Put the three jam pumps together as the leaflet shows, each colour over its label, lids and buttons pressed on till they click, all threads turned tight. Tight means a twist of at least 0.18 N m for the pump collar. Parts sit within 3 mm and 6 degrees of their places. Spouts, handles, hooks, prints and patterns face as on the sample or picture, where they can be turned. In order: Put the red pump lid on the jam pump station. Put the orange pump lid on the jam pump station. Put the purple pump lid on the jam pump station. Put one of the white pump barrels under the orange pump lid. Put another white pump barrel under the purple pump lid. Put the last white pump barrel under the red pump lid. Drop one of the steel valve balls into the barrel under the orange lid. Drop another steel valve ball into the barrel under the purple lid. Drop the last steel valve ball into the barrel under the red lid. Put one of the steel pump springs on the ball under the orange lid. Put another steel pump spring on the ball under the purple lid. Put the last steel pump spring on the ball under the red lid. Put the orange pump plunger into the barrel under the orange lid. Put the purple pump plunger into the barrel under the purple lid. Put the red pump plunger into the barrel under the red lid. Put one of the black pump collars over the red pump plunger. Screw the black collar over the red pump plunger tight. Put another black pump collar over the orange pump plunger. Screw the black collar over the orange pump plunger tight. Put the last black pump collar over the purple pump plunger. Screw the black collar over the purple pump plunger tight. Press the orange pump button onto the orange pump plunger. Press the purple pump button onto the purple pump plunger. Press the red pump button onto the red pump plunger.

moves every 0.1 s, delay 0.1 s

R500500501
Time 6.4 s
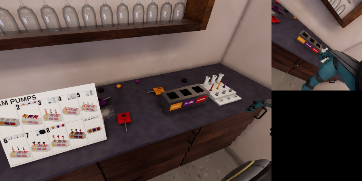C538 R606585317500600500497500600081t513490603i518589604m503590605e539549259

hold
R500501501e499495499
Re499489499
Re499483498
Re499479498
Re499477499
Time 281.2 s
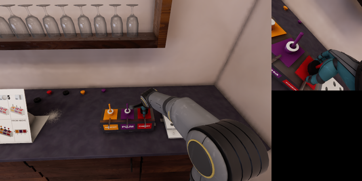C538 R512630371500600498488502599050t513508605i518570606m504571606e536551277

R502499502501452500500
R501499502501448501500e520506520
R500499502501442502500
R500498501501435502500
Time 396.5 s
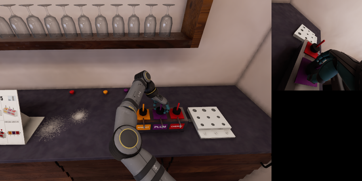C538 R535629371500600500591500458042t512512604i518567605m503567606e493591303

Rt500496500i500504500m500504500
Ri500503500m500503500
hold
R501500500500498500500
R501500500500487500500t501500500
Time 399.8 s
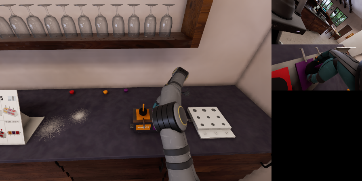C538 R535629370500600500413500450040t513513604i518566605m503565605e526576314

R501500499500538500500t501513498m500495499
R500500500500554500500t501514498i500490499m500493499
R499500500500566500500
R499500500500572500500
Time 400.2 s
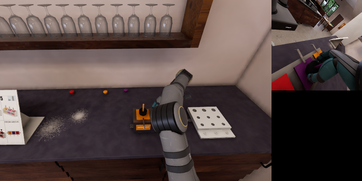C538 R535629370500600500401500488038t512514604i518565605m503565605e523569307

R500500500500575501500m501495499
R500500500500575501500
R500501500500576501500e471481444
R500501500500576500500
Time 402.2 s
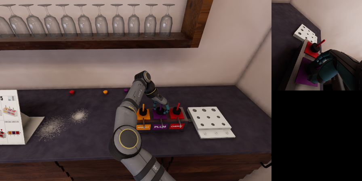C538 R535629371500600501591500458043t511512604i518567605m503567606e493591303

R501500500t501496500i500503500m500503500
Rt501497500
hold
R501500500500492500500
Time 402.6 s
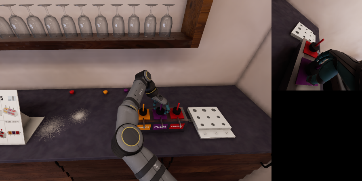C538 R535629371500600500590500456049t512508604i518570605m503570606e494591304

R501500500500480500500
R500500500500462500500
R500499500500446500500
R499499499500434500500
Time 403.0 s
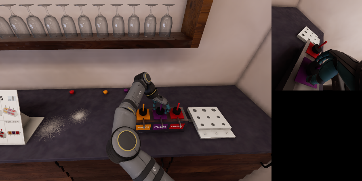C538 R535629371499600500599501486049t513508604i518570605m503570606e489588296

R500499499500428499500
R500500498500425499500
R500500499500425499500
R501501499501425499500
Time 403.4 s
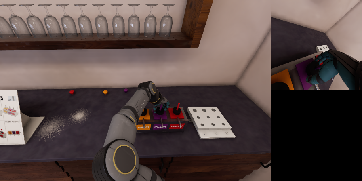C538 R535629371499600499580501560050t513508604i518570605m503570606e492572279

R501501499501425499500
R501503499501429500500
R500502499501435500500
R501499500501441500500
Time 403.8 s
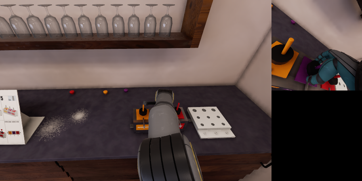C538 R534631370500600498515502599050t513508604i518570605m503570606e522552274

R501495500501442500500
R501494500502442501500
R500496501502438501500e484512538
R500497502502433502500e472523554
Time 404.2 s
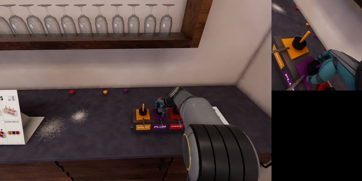C538 R535630369501600498455502589050t513508604i518570605m503571606e531552279

R501498503502428502500e467535567
R501499502501425502500e473545572
R501500501501424501500e487548569
R502501500500424501500
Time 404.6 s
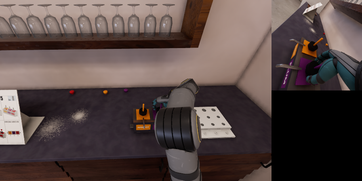C538 R535629370501600500405501532050t513508604i518570605m503571606e522563299

R502501499499428501500t500505500i500496500m500495500
R502501499499437501500t500506500i500495500
R502501499499452501500m500494500
R501500499499471501500t500504500i500495500m500494500
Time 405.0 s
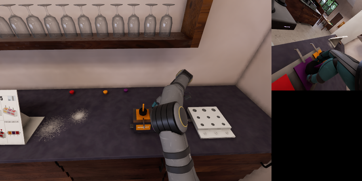C538 R535629370500600501408500462041t513512604i518567605m503566606e525574312

R501500499499486500500t500501500i500499500m500499500
R501500500t500506499i499496499m500498499
R501500500500503500500t500512498i499494499m500497498
R501500500500516500500t500514498i499492499m500495499
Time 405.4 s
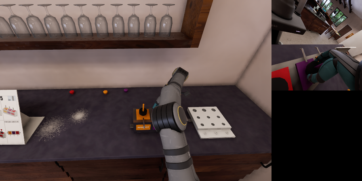C538 R535629370500600500413500451039t513514604i518565605m503565605e526577314

R500500500501532500500m500495499
R499500500500550500500t501513498i500491499m501493499
R499500500500563500500
R499500500500571500500
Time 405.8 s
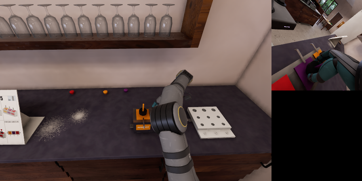C538 R535629370500600500400500492038t513514604i518564605m504565605e523570308

R500500500500574500500
R500500500500575501500
R500500500500575501500
R500501501500575501500
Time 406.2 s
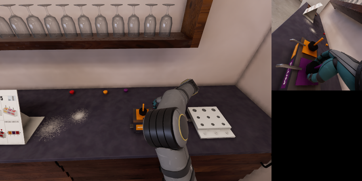C538 R534629370500600500425500566038t513514604i518564605m504564605e516560292

R500501501500575500500
R501501501500576500500e436526465
R501500501500576499500
R501499501501575499500e421571489
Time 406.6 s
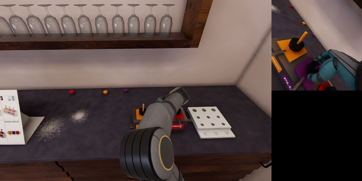C538 R535630370499600498497502600038t513514604i518565605m504565605e499565280

R501500502501575499500
R501500502501575499500e451578512
R501501502500576499500e475556521
R502501501500576499500e495531528
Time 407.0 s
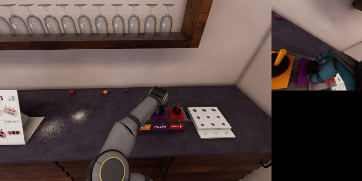C538 R534629371498600499570502572038t512514604i518565605m504565606e482588282

R502501501500577498500e510513538
R502501501500577498500e520506547
R502500501499573498500t501508499i499495499m500496499e528504552
R502500500499563499500t500501500i500499500m500499500e531502549
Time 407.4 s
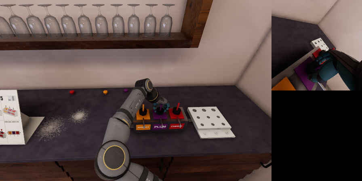C538 R535630371499600500600501498038t512514604i518565605m504565606e486591294

R502500500499549499500t500499500i500501500m500501500e530498540
R502500500500530500500t500498500i500501500m500501500
Rt500498500i500502500m500502500
Rt500498500i500503500m500503500
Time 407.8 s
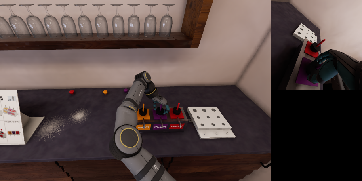C538 R535630371500600500590500457042t512512604i518566605m504567606e493591303

Rt500496500i500504500m500504500
Rt501497500m500503500
Rm500501500
R501499500500496500500
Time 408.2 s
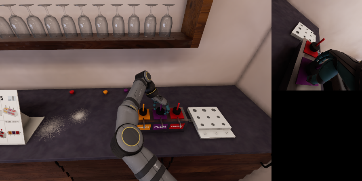C538 R535630371500600500590500456049t512509604i518570605m504571606e493591304

R501499500500484500500i499500500
R500499500500469500500
R500499500500451500500
R499500500500437500500
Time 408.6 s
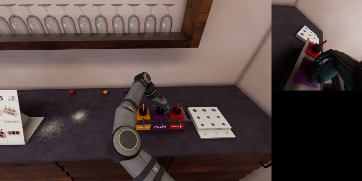C538 R535630371500600500598500481049t513509604i518570605m504570606e490588297

R500500499500429500500
R500500499500426499500
R500500498500425499500
R500500499501425499500
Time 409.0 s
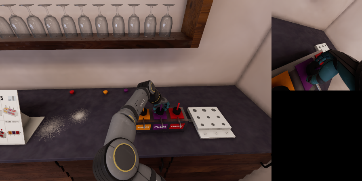C538 R535629371499600500584501555049t513509604i518570605m504570606e491573280

R500501499501424499500
R501502499501427500500
R501502499501434500500
R501500500501441500500
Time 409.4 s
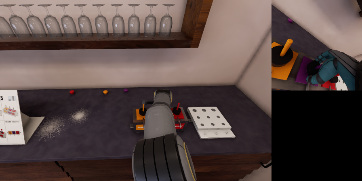C538 R534631370500600498520502598049t513509604i517570605m504570606e521552274

R501496500501444500500
R501494500502443500500
R500495501502440501500e490509531
R500497502502435502500e473519548
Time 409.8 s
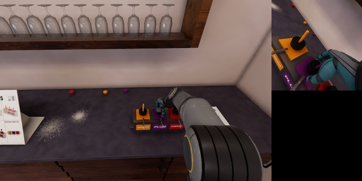C538 R535630369501600498460502592049t513509604i517570605m504570606e532551278

R500498503502430502500e467530562
R501499502502426502500e470541571
R502500501501425501500e482546570
R502501500500424501500
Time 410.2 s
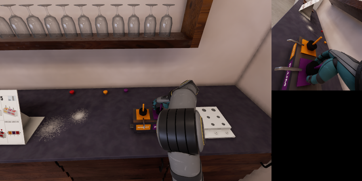C538 R535629370501600500408501539049t513509604i517570605m504570606e523561297

R502501500499425501500t500503500i500498500m500497500
R502501499499433501500t500505500i500495500m500495500
R502501499499445501500t500505500m500494500
R501500499499464501500t500505500i500495500m500494499
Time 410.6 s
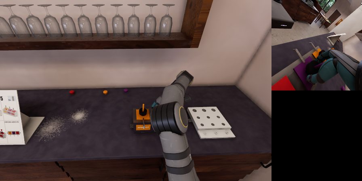C538 R535630370500600500406500466042t513512604i517567605m504566606e525574312

R501500499t500499500i500499500m500499499
R501500499500492500500t500509499i500494499m500497499
R501500499500499500500t501520496i500488498m500494498
R501500500500509500500t502528493i500483497m500491498
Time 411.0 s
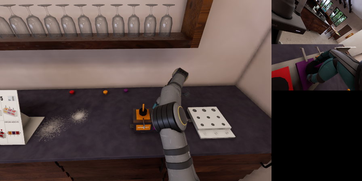C538 R535630370500600500413500451039t513514604i517565605m503565605e526577314

R501499500500522500500i500484497
R500499499500539500500t503527493i499482496m500489498
R499500499500553500500
R499500499500562500500
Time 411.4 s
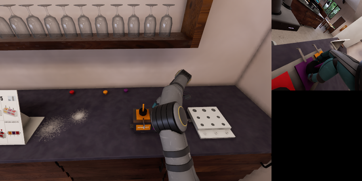C538 R535630370500600500402500481037t512514604i518564605m503564605e524572310

R500500500500566500500t504527492
R500500500500567500500e485468451
R500500500500568500500
R499501500500568501500
